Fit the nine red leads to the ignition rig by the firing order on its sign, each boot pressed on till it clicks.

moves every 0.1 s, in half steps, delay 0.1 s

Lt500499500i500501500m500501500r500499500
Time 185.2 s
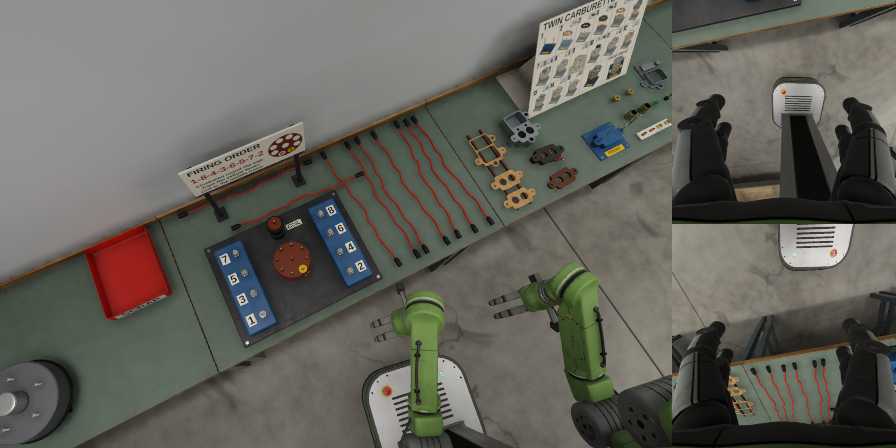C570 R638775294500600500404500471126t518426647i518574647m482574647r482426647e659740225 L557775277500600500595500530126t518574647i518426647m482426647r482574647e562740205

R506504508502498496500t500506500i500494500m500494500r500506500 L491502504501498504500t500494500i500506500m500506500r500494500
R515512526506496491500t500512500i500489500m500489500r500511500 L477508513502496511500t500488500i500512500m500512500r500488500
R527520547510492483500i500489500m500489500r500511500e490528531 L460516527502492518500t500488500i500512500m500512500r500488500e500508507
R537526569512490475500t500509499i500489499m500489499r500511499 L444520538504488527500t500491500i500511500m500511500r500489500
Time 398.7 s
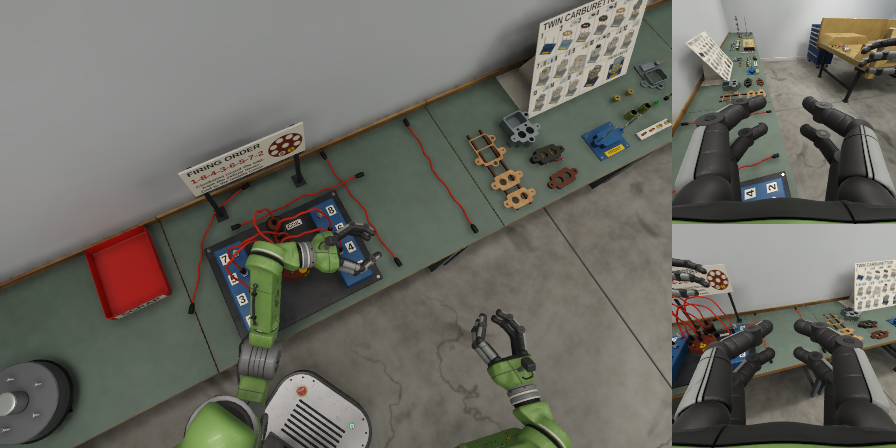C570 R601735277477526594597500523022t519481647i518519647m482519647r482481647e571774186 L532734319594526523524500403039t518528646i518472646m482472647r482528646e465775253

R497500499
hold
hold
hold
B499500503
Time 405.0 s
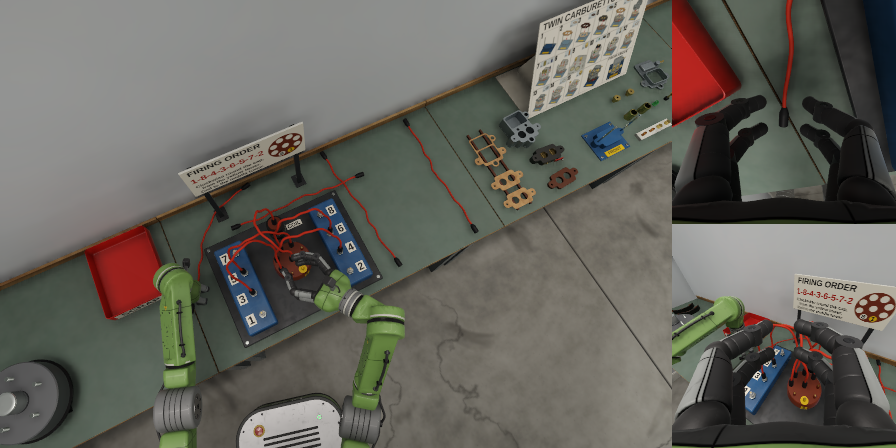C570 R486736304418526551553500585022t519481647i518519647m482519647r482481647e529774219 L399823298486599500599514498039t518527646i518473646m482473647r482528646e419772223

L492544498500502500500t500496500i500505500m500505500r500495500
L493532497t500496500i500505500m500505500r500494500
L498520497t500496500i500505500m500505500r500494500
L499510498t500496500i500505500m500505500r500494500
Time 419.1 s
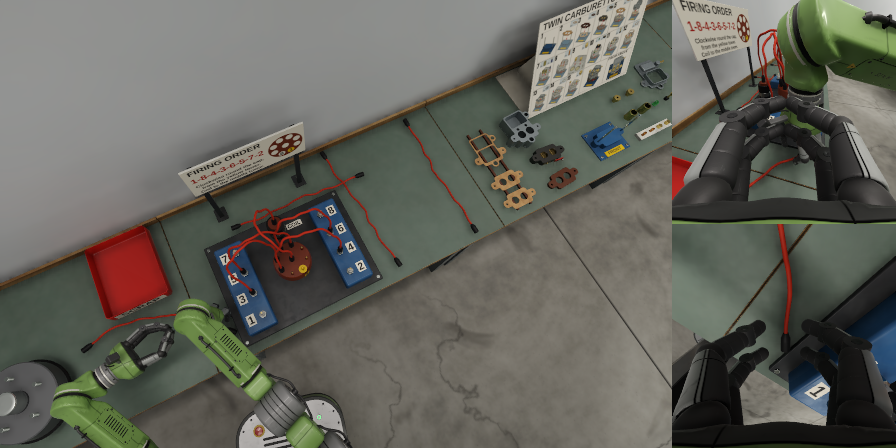C570 R424823277500600500531500595036t519474647i518527647m482527647r482474647e480768225 L402778269572517567568500427000t518508645i518495645m482493645r482506646e411791178

R506550501t500505500i500495500m500495500r500505500
R504540499500502500500t500506498i500493498m500493498r500508498 Lm500503499
R504528499t500501500i500499500m500499500r500501500
R503518498t500505500i500495500m500495500r500505500 Lt500498499
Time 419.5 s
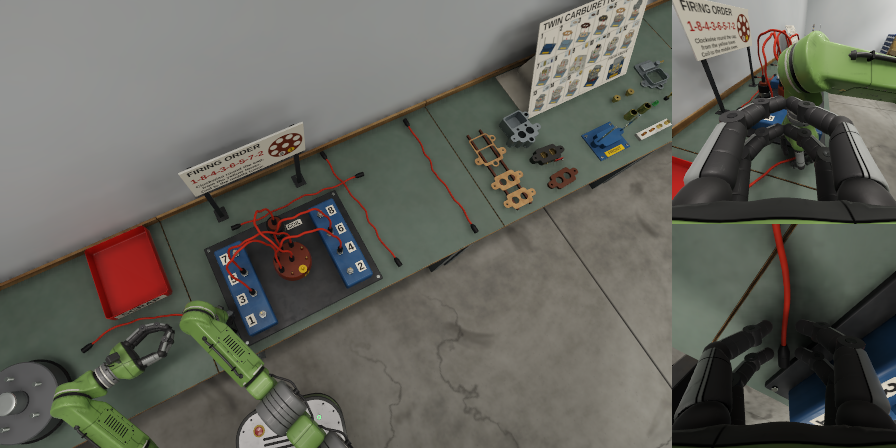C570 R425833277501600500533500594022t519481646i518519646m482519646r482481646e481773225 L402778269572517567568500427000t518508645i518495645m482493645r482506646e411791178

R503510498
Rt500505500i500496500m500497501r500504500
Rt500505500i500495500m500496500r500505500 Li500503500
R503504501t500505500i500495500m500495500r500505500
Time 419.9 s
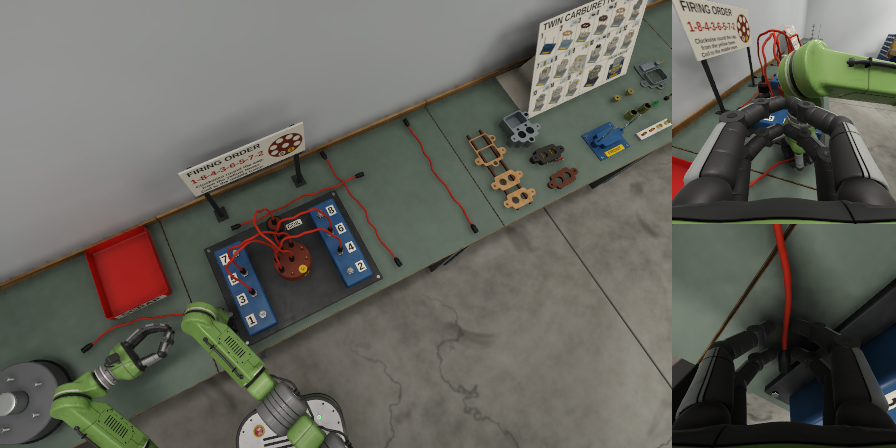C570 R425835277500600500533500594015t519485647i518516646m482516647r482484646e481774224 L402777269572517567568500427000t518508645i518495645m482493645r482506646e411791178

Rt500505500i500495500m500495500r500505500 Li500503499
Rt500505500i500495500m500499500r500499500
Rt500505500i500495500m500500499r500500499
Rt500505500i500495500 Li500503499
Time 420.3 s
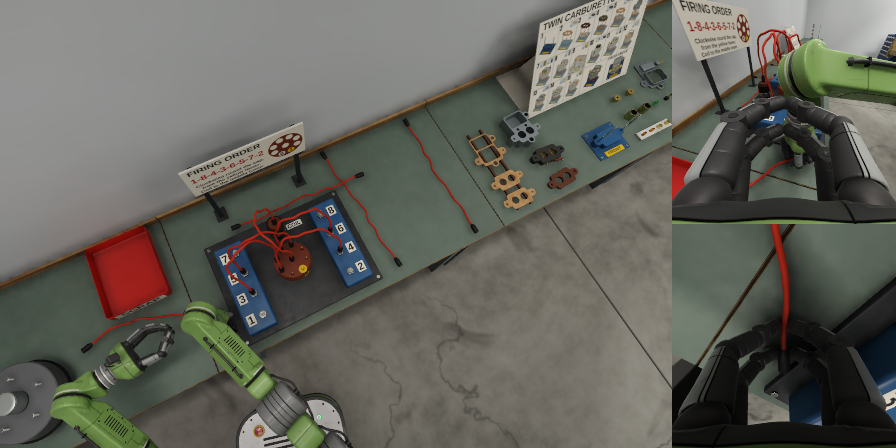C570 R425834277501600500533500594005t519490647i518512647m482514647r482485647e481774225 L402777269572517567568500427000t518508645i518495646m482493645r482506646e411791178

Rt500506500i500494500r500501500
Rt500507499i500493499r500500501
Rt500508499i500492499m500501500
Rt500512494i500485493m500489496r500512495
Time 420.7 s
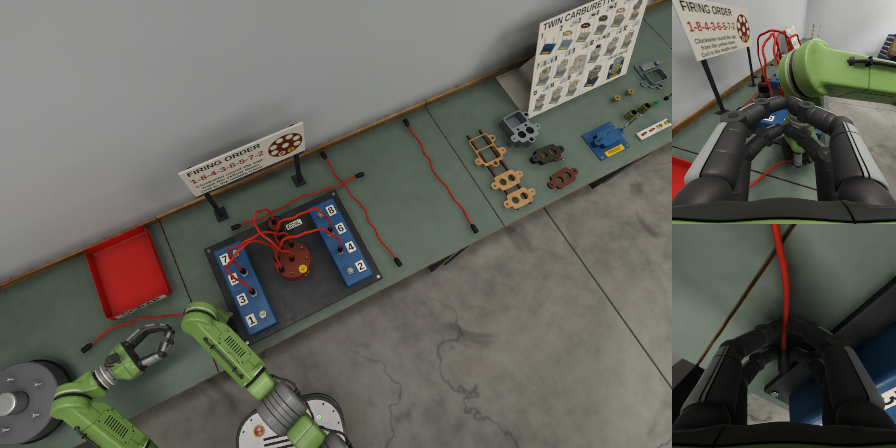C570 R424834277500600501533499594004t518491648i518511648m482514646r482484647e481774225 L402777269572517567568500427000t518508645i518495646m482493645r482506646e411791178

Rt500520489i500472485m500476489r500524488 Lm500504499
Rt500527483i500463476m500467482r500533481
Rt500527484i500463477m500469483r500531483 Lr500496499
hold
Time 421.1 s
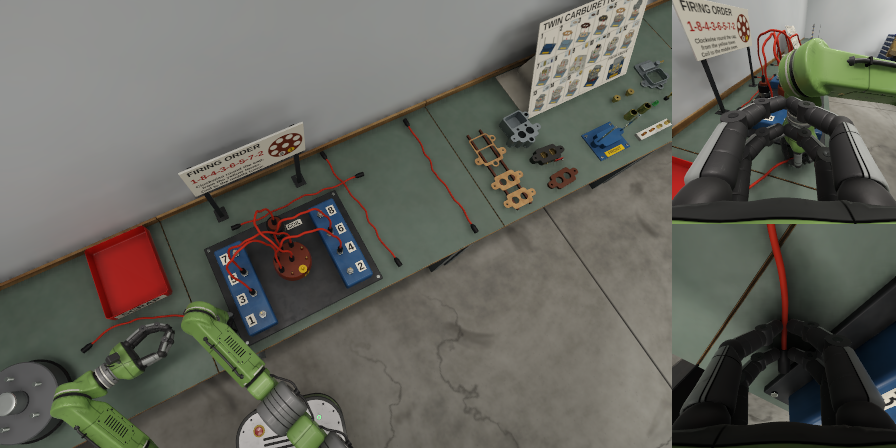C570 R424834277500600501533499594003t518492648i518511648m482511645r482488645e481774225 L402778269572517567568500427000t518508645i518495646m482493646r482506646e411792178

R503500498500500500500t500527485 Lt500497500
R505474497499500503500 Li500504499r500496498
R505440497502500506500
R504414499505500514500t500525486i500466480m500473485r500527486 L503498498500500500500
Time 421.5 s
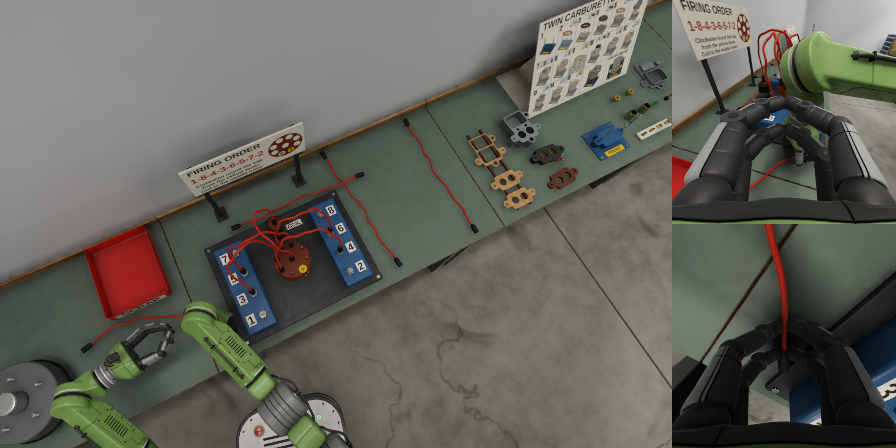C570 R425831277499600501533500594003t518492648i518511648m482511646r482488645e482774224 L402778269572517567568500427000t518508646i518495646m482493646r482506646e411792178

R505406497506498520500t500527485i500463478m500470483r500529484 Li500504498
R505398497509498528500
R506394498510498532500
R507390500509498535500
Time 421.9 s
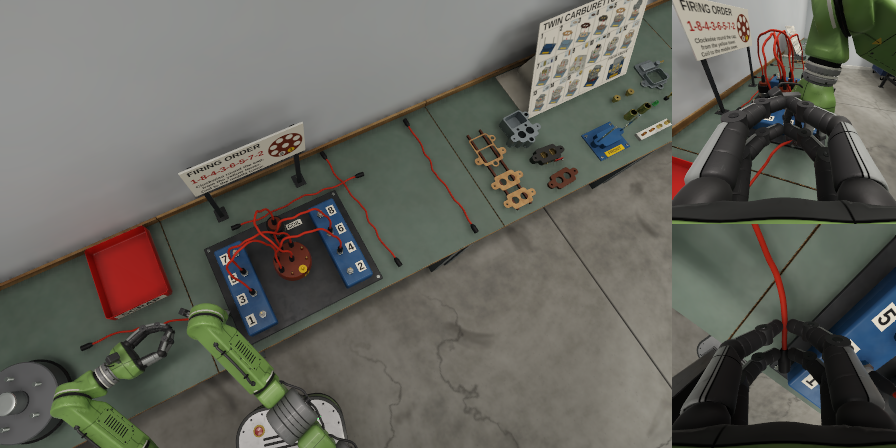C570 R425809277481598507532499595003t518492648i518511648m482511646r482488645e488770221 L402778269572517567568500427000t518508646i518495646m482493646r482506646e411792178

R504390499510500537500
R504390499510500537500
R506392498511498534500
R505394497511498534500
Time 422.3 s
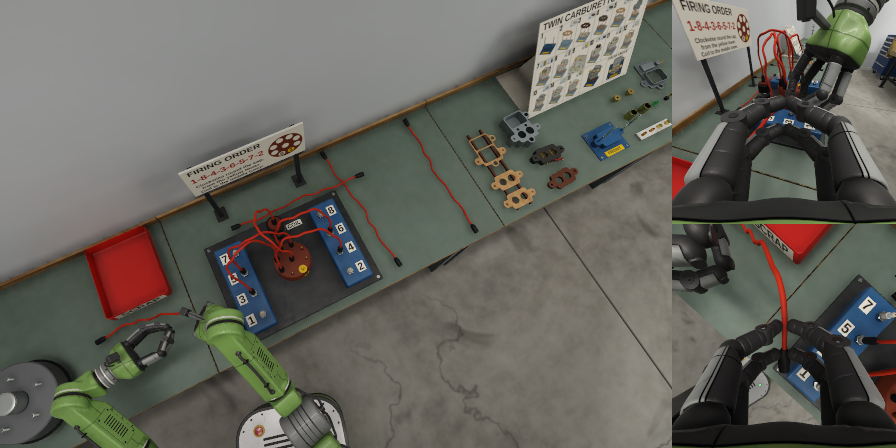C570 R425785277455588515532500595003t518492648i518511648m482511646r482488645e496767217 L402778269572517567568500427000t518508646i518495646m482493646r482506646e411791178

R506394498510498537500
R504394499510498537500
R506392498512498535500
R507394500511498534500
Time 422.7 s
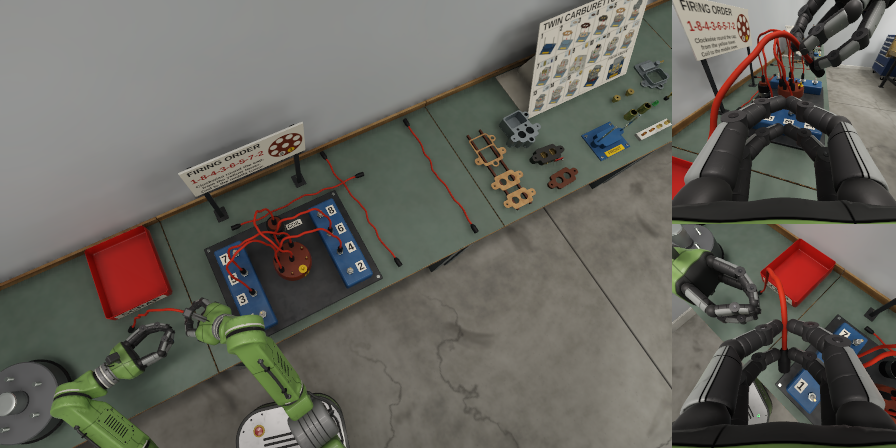C570 R425761277433572521530500595003t518492648i518511648m482511646r482488645e501766216 L402778269572517567568500427000t518508646i518495646m482493646r482506646e411791178

R513396501511498534500 Lm500503498
R523402506509498528500
R536406510506500523500 Lt500498499
R551412514505500518500 Lm500503499
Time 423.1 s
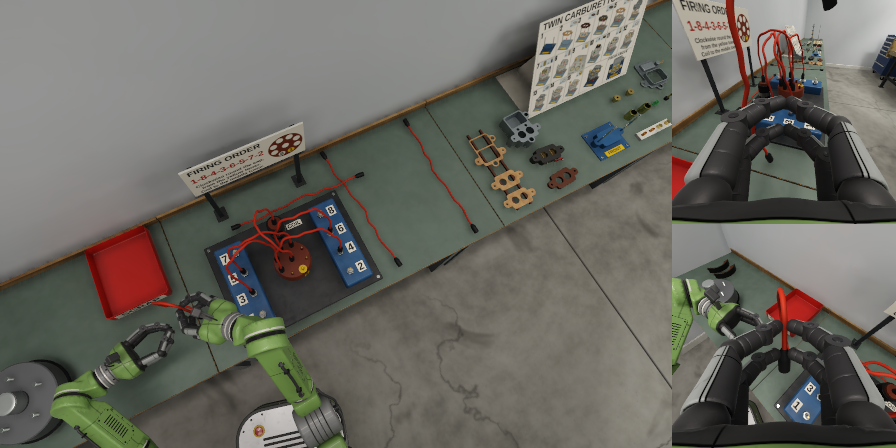C570 R428738279419553525529500596003t518492648i518511648m482511646r482488645e503764219 L402778269572517567568500427000t518508646i518495646m482493645r482506646e411792178

R564416519505500514500 L500504500i500503499r500497499
R571420522504500509500 L487530509504494495500t500504500i500496500m500497501r500504500
R571422522503500508500 L475554520507490493500t500514500i500484501m500485501r500516501
R561430519502500506500 L473556521507490493500t500520501i500477501m500478501r500523501
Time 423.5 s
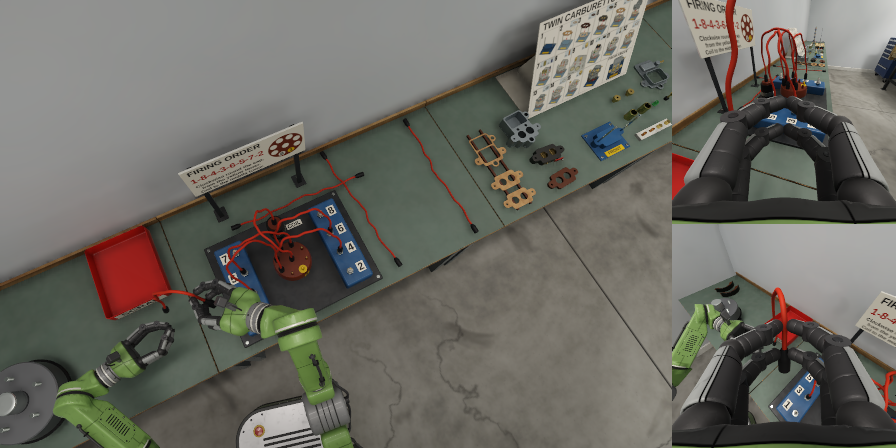C570 R442719283414545526529499596003t518492648i518511648m482511646r482488645e508758227 L400782271571514569570500429000t518510646i518494646m482492646r482508646e411793178

R550442517502500506500 L479542515507492495500t500517500i500479500m500480500
R538458510 L486530507503494498500i500488500m500488500r500512500
R525474505 L492518506502494499500
R513486501 L497508502502496499500m500499500r500501500
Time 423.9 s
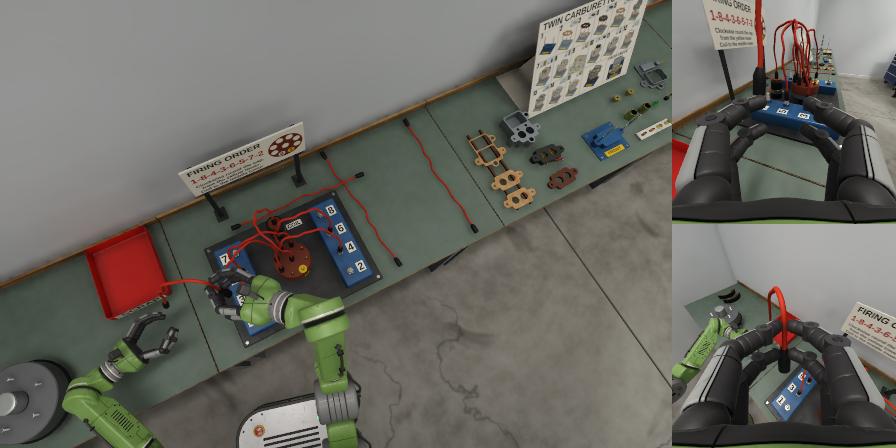C570 R451708287413542526529500596003t518492648i518511648m482511646r482488645e514749232 L395791274568509573573500432040t518529646i518472647m482471646r482529647e411796178

R506494498501500502500 L500502500
Lt500499500
hold
R502498499t500521489i500471484m500478489r500522490 Lm500501500r500499499
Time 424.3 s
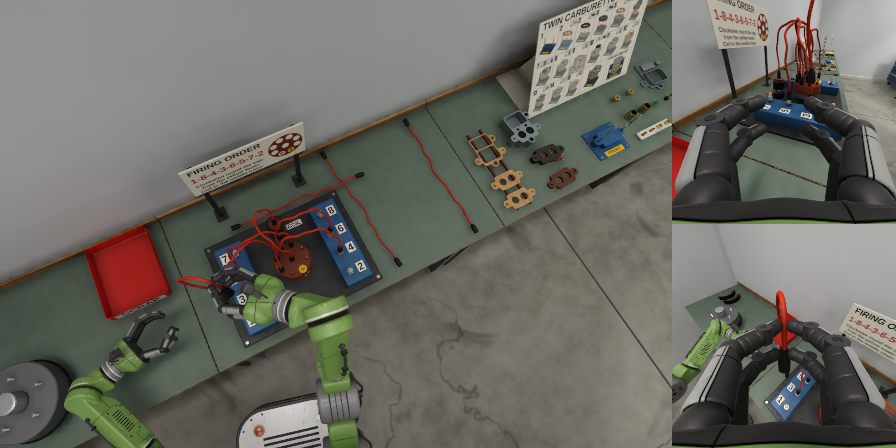C570 R452707287413541526529500596003t518492648i518511648m482511646r482488645e514748233 L395792275567508574574500433041t518529646i518472647m482471646r482529647e411797178

Rt500515493i500479491m500486495r500513495
Lr500499500
Rm500486494
L501500497
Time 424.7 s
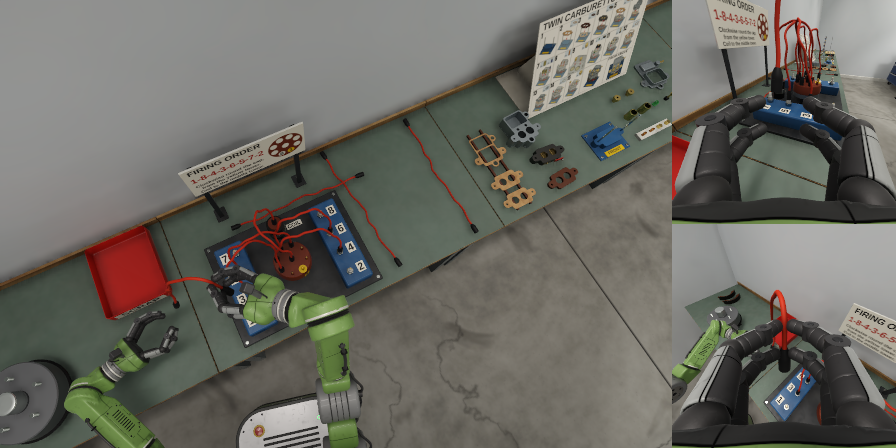C570 R452707287413541526529500596003t518492648i518511648m482512646r482488646e514748233 L395792275567509574574500433040t518528646i518472647m482472646r482528646e411797178

hold
hold
hold
hold
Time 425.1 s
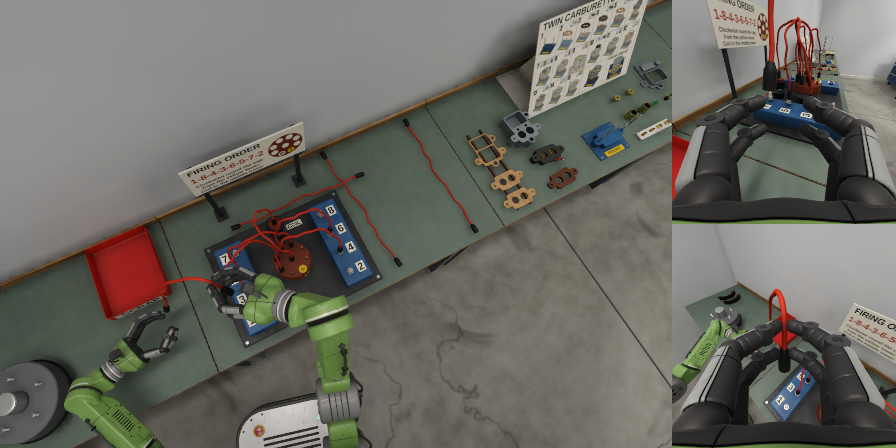C570 R452707287413541527529500596003t518492648i518511648m482512646r482488646e514748233 L395792275567509574574500433040t518528646i518472647m482472646r482528647e411797178

hold
hold
hold
hold
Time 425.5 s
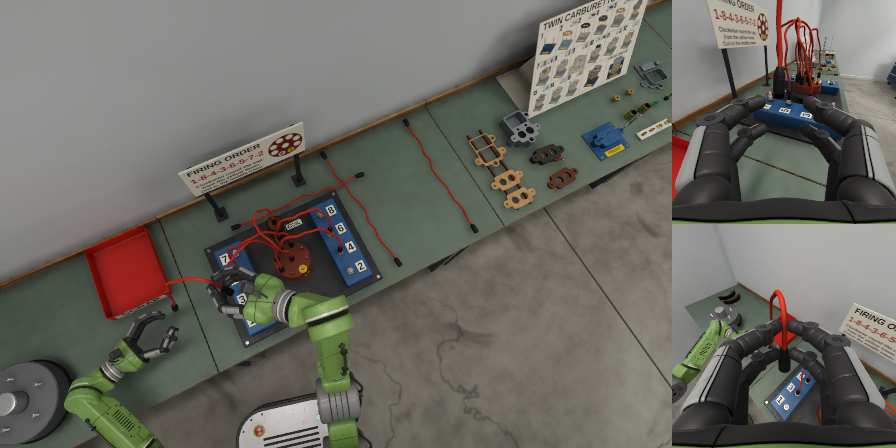C570 R452707287413541527529500596003t518492648i518511648m482512646r482488646e514748233 L395792275567509574574500433040t518528646i518472647m482472646r482528647e411797178

hold
hold
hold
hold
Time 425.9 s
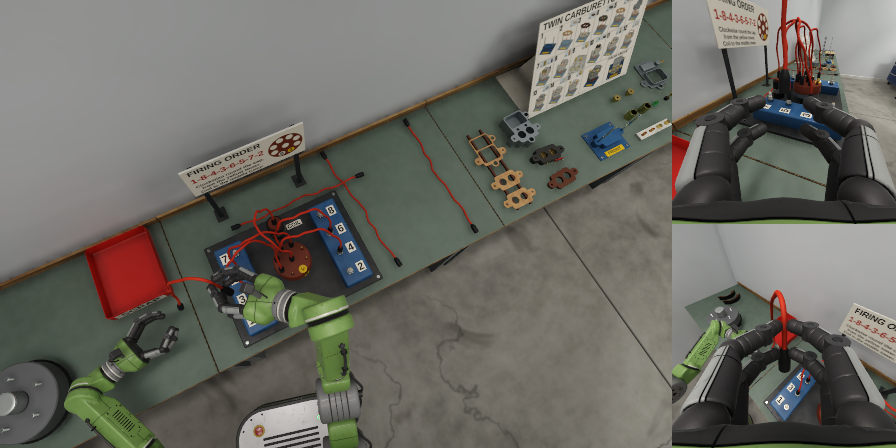C570 R452707287413541527529500596003t518492648i518511648m482512646r482488646e514748233 L395792275567509574574500433040t518528646i518472647m482472646r482528647e411797178

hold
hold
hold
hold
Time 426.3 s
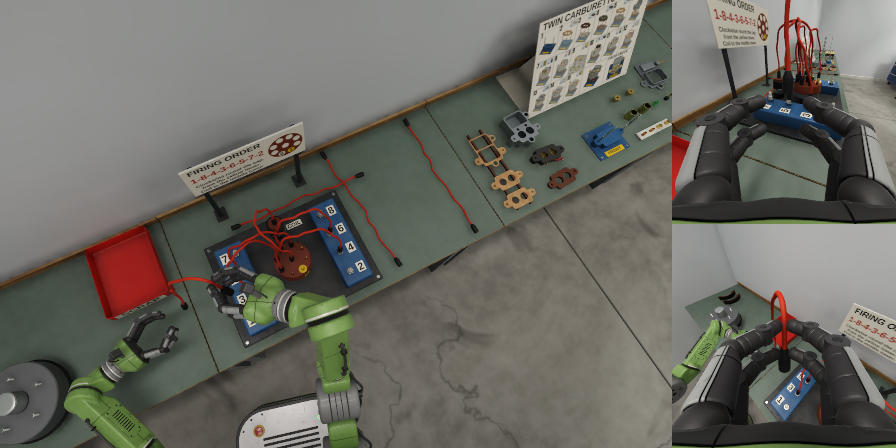C570 R452707287413541527529500596003t518492648i518511648m482512646r482488646e514748233 L395792275567509574574500433040t518528646i518472647m482472646r482528647e411797178

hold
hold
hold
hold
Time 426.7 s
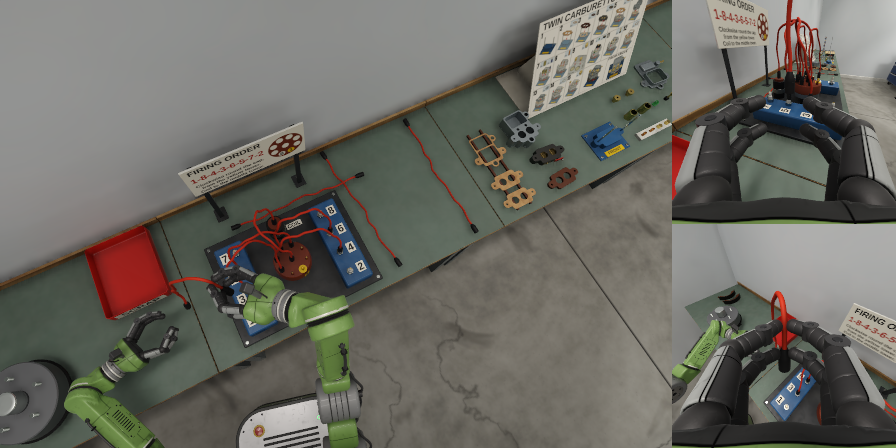C570 R452707287413541527529500596003t518492648i518511648m482512646r482488646e514748233 L395792275567509574574500433040t518528646i518472647m482472646r482528647e411797178

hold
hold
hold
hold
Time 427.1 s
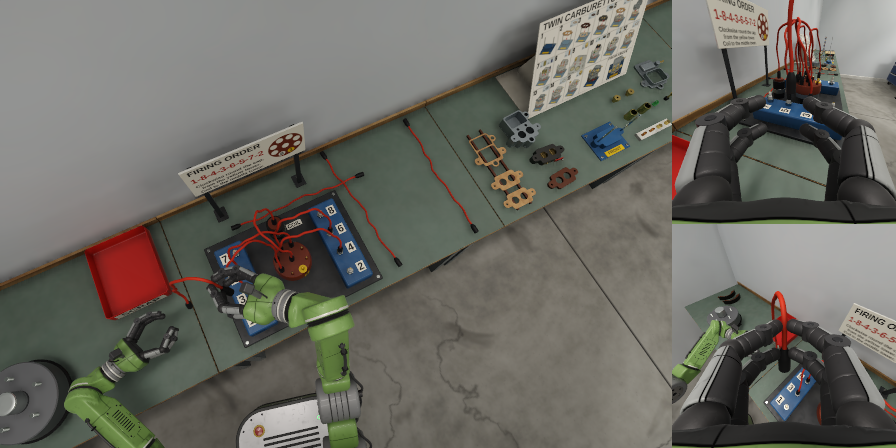C570 R452707287413541527529500596003t518492648i518511648m482512646r482488646e514748233 L395792275567509574574500433040t518528646i518472647m482472646r482528647e411797178

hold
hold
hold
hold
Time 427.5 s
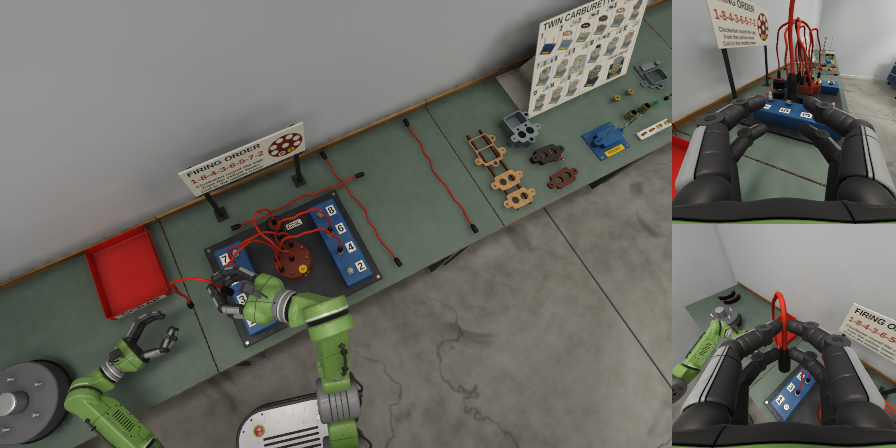C570 R452707287413541527529500596003t518492648i518511648m482512646r482488646e514748233 L395792275567509574574500433040t518528646i518472647m482472646r482528647e411797178

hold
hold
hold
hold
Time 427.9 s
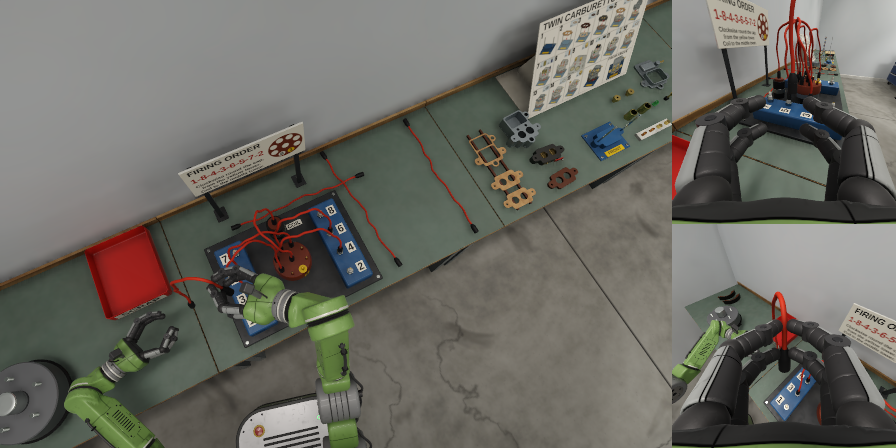C570 R452707287413541527529500596003t518492648i518511648m482512646r482488646e514748233 L395792275567509574574500433040t518528646i518472647m482472646r482528647e411797178

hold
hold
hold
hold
R476504497
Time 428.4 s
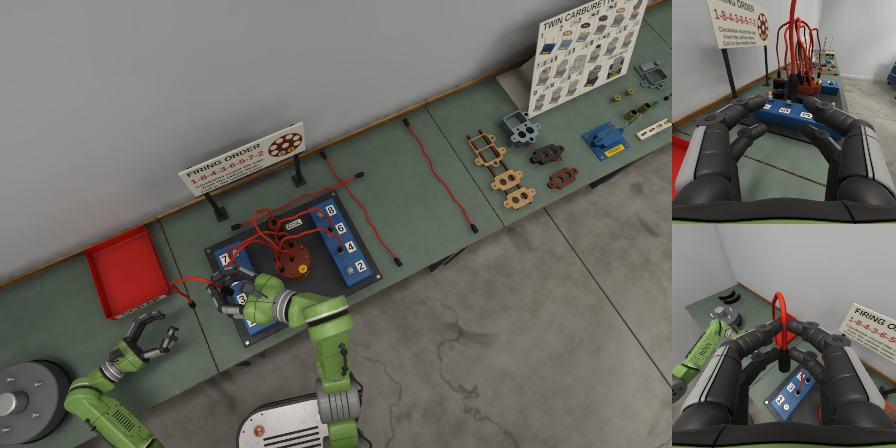C570 R452707287413541527529500596003t518492648i518511648m482512646r482488646e514748233 L395792275567509574574500433040t518528646i518472647m482472646r482528647e411797178

R452510497
R444512497
R444514497
R444512497
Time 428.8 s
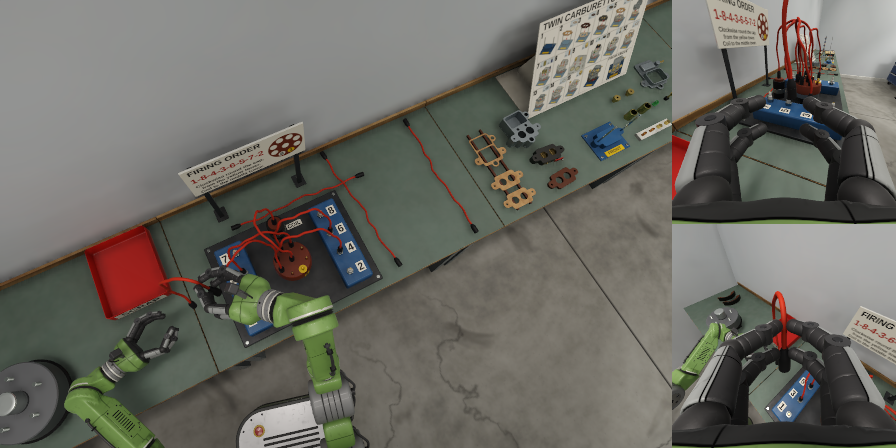C570 R444709287413541526529500596003t518492648i518511648m482512646r482488646e510749233 L395792275567509574574500433040t518528646i518472647m482472646r482528647e411797178

R447512497
R449510496t500517493i500478490m500484493r500515494
R447512497t500515493i500479491m500485494r500514495
R446512496
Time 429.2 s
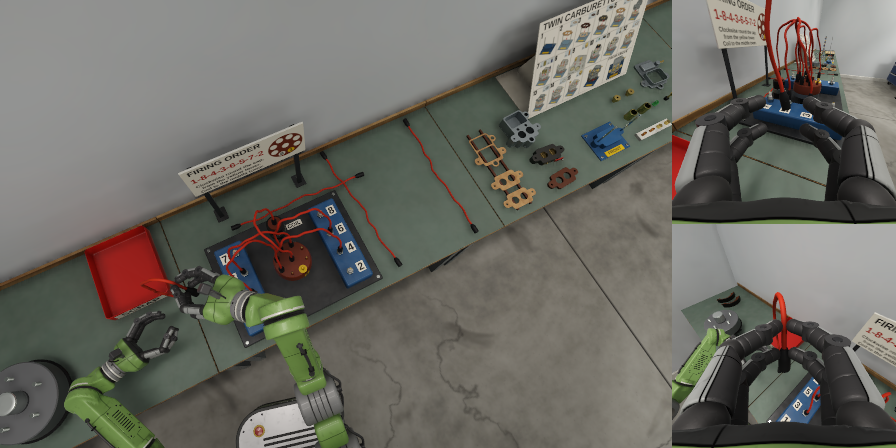C570 R431712287413541526529500596003t518492648i518511648m482512646r482488646e503751232 L395792275567509574574500433040t518528646i518472647m482472646r482528647e411797178

R449512496t500515493
R457510498i500479490r500514494
R466506496
R479504497
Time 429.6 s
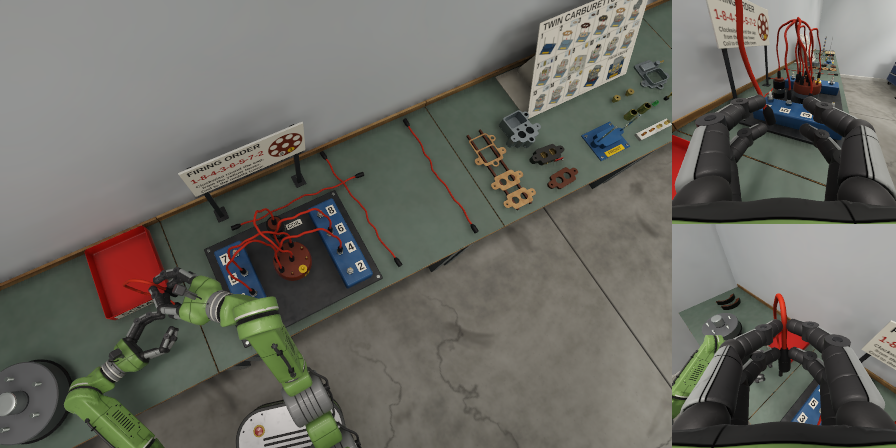C570 R419715287413541526529500596003t518492648i518511648m482512646r482488646e497752232 L395792275567508574574500433040t518528646i518472647m482472646r482528647e411797178

R489502498
R496500498
hold
hold
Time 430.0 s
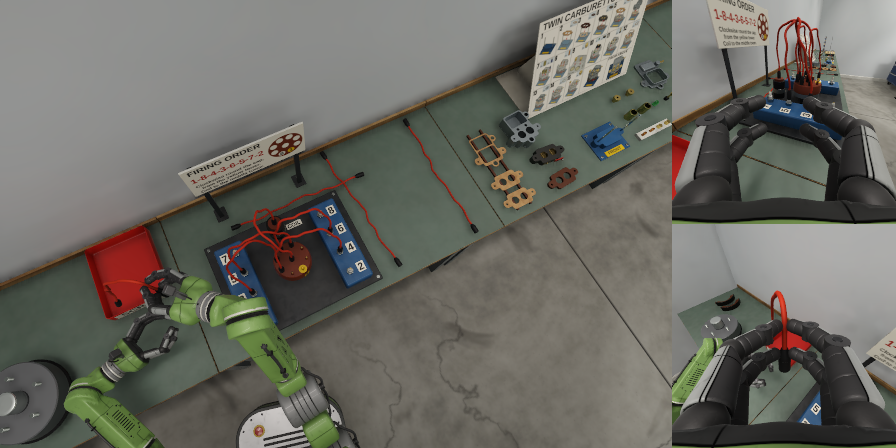C570 R415716287413541526529500596003t518492648i518511648m482512646r482488646e495752232 L395792275567508574574500433040t518528646i518472647m482472646r482528647e411797178

R503498498
hold
hold
hold
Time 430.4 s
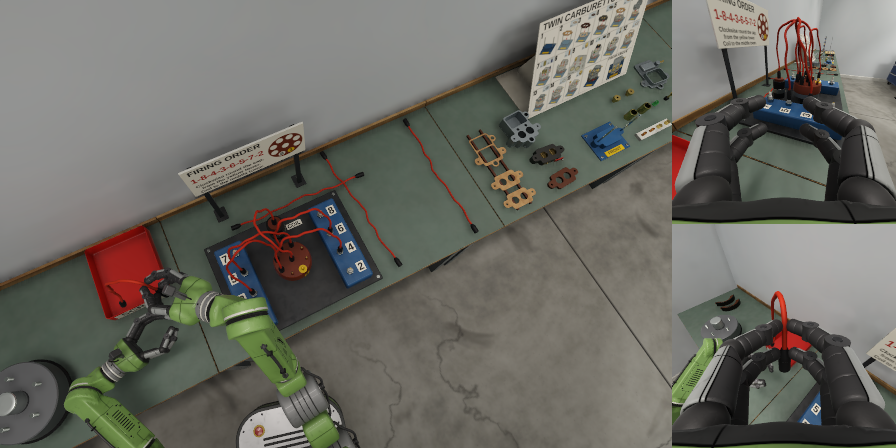C570 R415716287413541527529500596003t518492648i518511648m482512646r482488646e494752231 L395792275567508574574500433040t518528646i518472647m482472646r482528647e411797178

hold
hold
hold
hold
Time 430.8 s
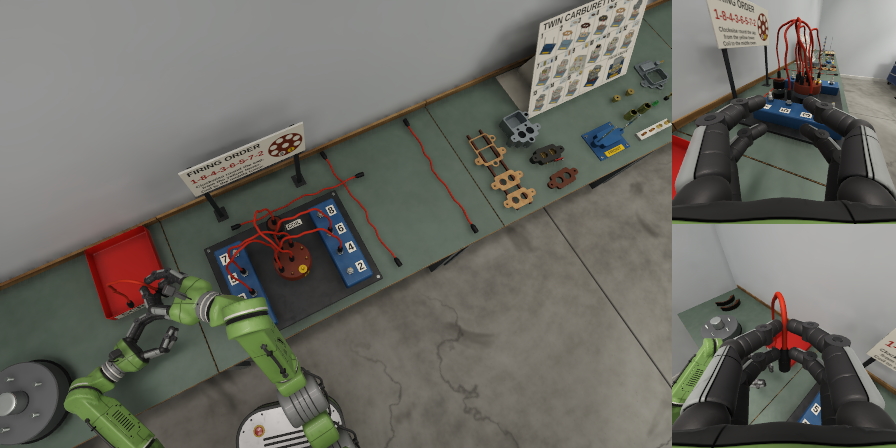C570 R415716287413541527529500596003t518492648i518511648m482512646r482488646e494752231 L395792275567508574574500433040t518528646i518472647m482472646r482528647e411797178

hold
hold
hold
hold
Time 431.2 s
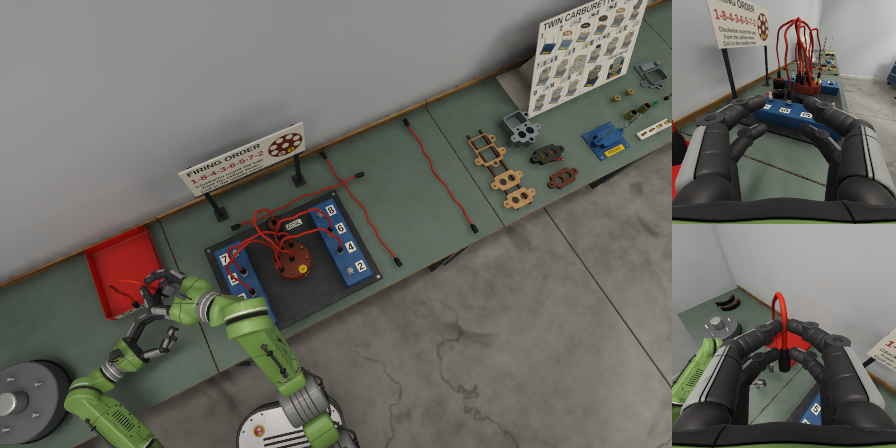C570 R415716287413541527529500596003t518492648i518511648m482512646r482488646e495752232 L395792275567508574574500433040t518528646i518472647m482472646r482528647e411797178

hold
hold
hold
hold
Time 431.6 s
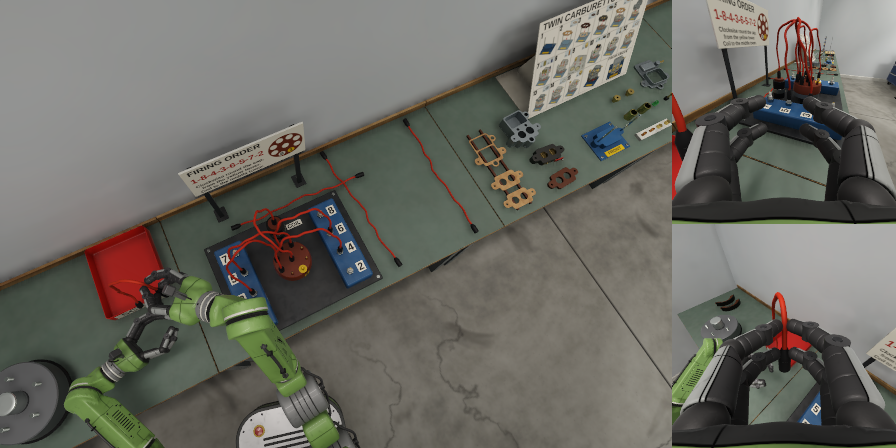C570 R415716287413541527529500596003t518492648i518511648m482512646r482488646e495752232 L395792275567508574574500433040t518528646i518472647m482472646r482528647e411797178

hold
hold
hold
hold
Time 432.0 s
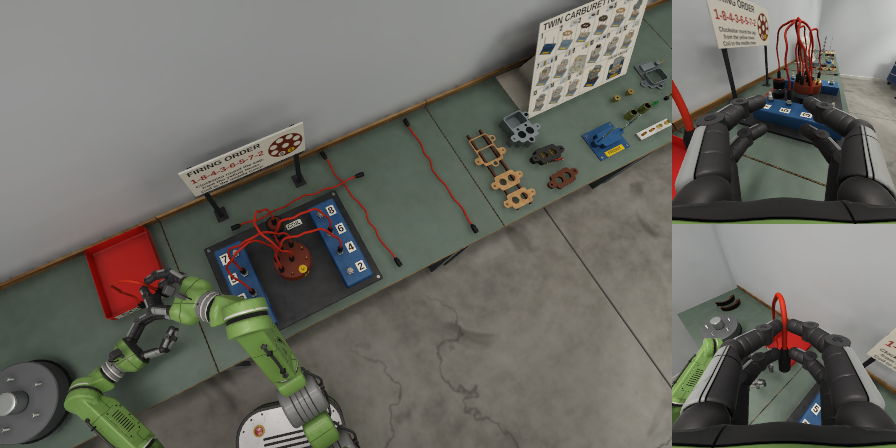C570 R415716287413541527529500596003t518492648i518511648m482512646r482488646e495752232 L395792275567508574574500433040t518528646i518472647m482472646r482528647e411797178

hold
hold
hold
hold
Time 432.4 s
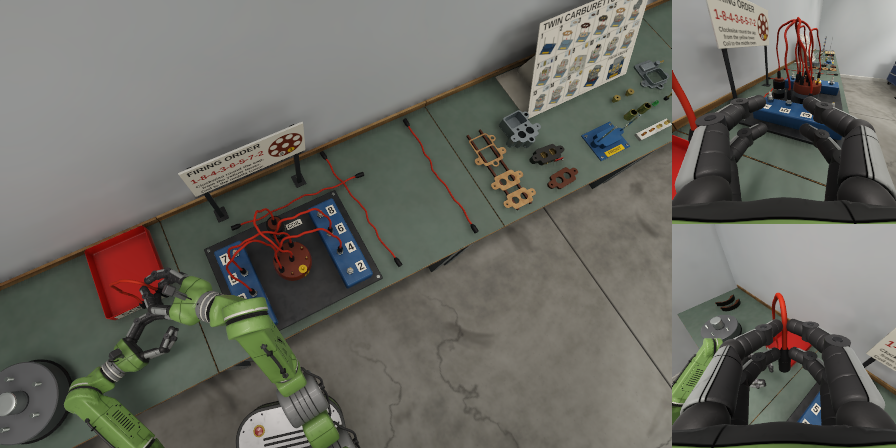C570 R415716287413541527529500596003t518492648i518511648m482512646r482488646e495752232 L395792275567508574574500433040t518528646i518472647m482472646r482528647e411797178

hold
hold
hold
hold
